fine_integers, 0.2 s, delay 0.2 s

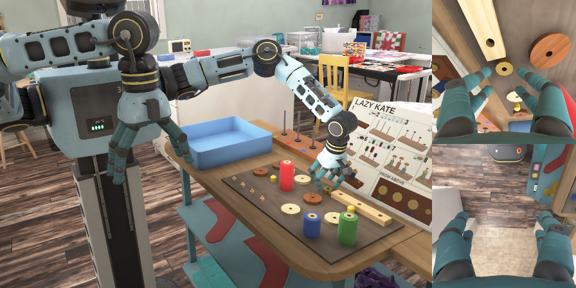R 508 -43 1154, 0 0 -100, 0 100 0, 112, tips 19 -66 131, 19 66 131, -19 66 131, -19 -66 131. L 383 574 862, -25 8 -96, -31 -95 0, 40, tips 18 28 131, 19 -28 131, -19 -29 131, -19 28 131. Base. Camera 1049 -229 1408, -80 48 -37, 53 85 -5
50831,-4302,115407,-3,-31397,32,11170,1856,-6584,13116,1857,6568,13122,-1857,6568,13122,-1857,-6568,13122,38299,57365,86234,-30376,4764,4136,4019,1820,2814,13119,1857,-2825,13103,-1857,-2869,13118,-1857,2837,13086,0,0,0

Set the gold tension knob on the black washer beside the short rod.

50835,-4307,115397,-2,-31403,15,11170,1856,-6583,13117,1857,6567,13123,-1857,6567,13123,-1857,-6567,13123,38322,57342,84916,-30382,4757,4083,3743,1820,2568,13119,1857,-2534,13104,-1857,-2571,13116,-1857,2543,13086,-4,14,-2
